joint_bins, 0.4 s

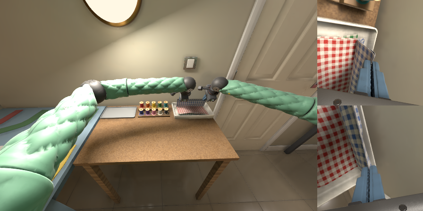R joints 82 65 -83 112 -121 68 -38, 828 -387 102, 57 -1 -82, 82 -1 57, 2. L joints 88 9 -91 93 54 -85 -6, 831 -203 103, 56 -1 -83, 83 -2 56, 2. Torso joints 559. Base. Camera 151 -9 534, 81 -3 -58, -4 -100 0

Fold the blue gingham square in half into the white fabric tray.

125 134 124 137 120 123 136 0 125 130 123 138 121 127 138 12 128 128 128 128
